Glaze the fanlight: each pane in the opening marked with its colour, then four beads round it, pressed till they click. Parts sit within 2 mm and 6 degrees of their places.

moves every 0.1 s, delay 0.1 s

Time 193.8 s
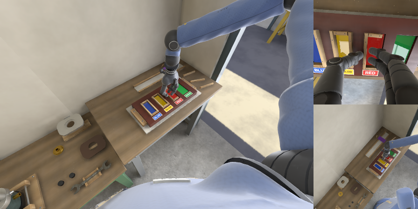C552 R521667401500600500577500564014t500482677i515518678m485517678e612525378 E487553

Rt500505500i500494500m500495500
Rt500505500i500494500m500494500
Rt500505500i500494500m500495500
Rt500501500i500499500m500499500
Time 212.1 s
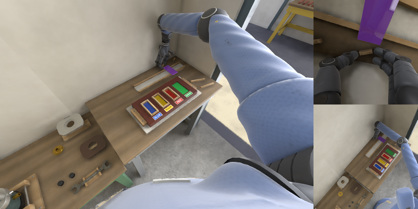C553 R513679495491599504438498422043t500467676i515532678m485532678e556557390 E487553

Rm500495500
Rt500505500
Rt500505500i500496500m500495500
Rt500505500i500496500m500495500
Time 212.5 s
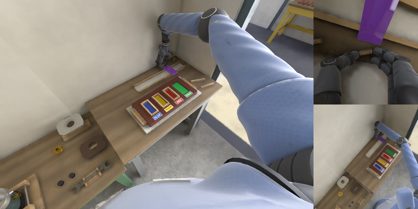C553 R513679495491599504438498422036t500470676i515530678m485528678e556557390 E487553

Rt500504500
Rt500501500i500501500m500501500
Rt500503499i500498500m500499500
Rt500505498i500496499m500497499
Rt500506498i500494499m500495499
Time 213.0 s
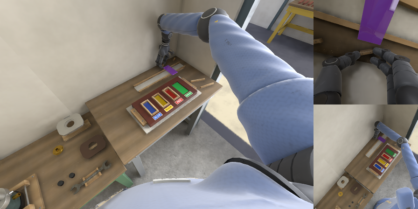C553 R513679495491599505438498422032t500473677i515529678m485525678e556557390 E487553

R500499497
R500493497t500505499
R502485496i500493499
R505476495t500505499m500499500
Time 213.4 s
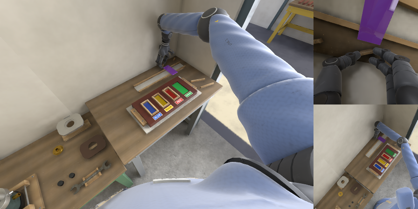C553 R513678494491599504438498422028t500475676i515529678m485520677e557557390 E487553

R510473492500501500500
R523481484500504501500
R537491476500507501500e552487495
R548497471499511500500e560487491
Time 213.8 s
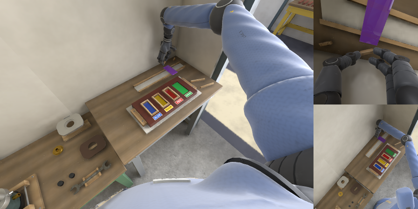C553 R518669491491599505436498423027t500475676i515529678m485520677e571549390 E487553

R551498468499514500500e562493488
R555501465499515500500t500505499i500492498m500499500e565500483
R556496466499515501500e565498479
R552498467499514501500e554501479
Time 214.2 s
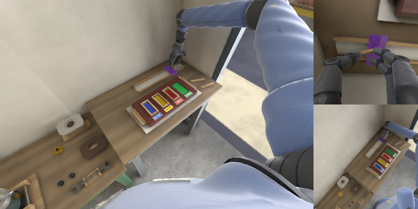C553 R540669479492599507422498437027t500475676i515529678m485519677e600543384 E487553

R544498472499512500500
R531503479499509500500
R520511486499506500500
R509516493499504500500
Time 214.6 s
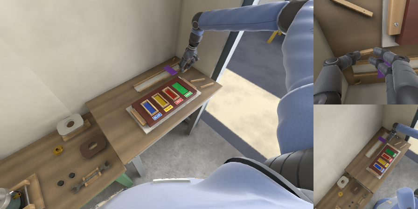C552 R559670468493599508412498452027t500475676i515529678m485519677e621543375 E487553

R502518498
R499516500
R499511499
R500504498
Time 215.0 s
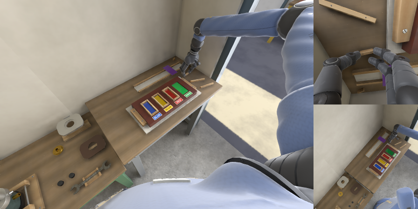C553 R561678466493599507411497455027t500475676i515529678m485519677e622547375 E487553

R500500498
hold
hold
R499498499
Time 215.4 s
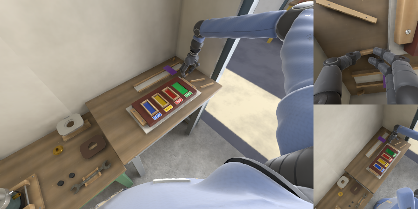C552 R562679466493599508411497455026t500475676i515529678m485519677e622548375 E487553

hold
Rt500506499i500491498m500499500
hold
Rt500504499i500494499
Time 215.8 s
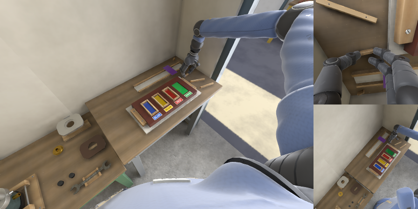C553 R561679466493599508411497455026t500475677i515529678m485518677e622548375 E487553

R499500499t500501500i500498500m500501500
Rt500499500i500501500m500502500
R499500498t500497500i500502500m500503500
Rt500496500i500503500m500504500
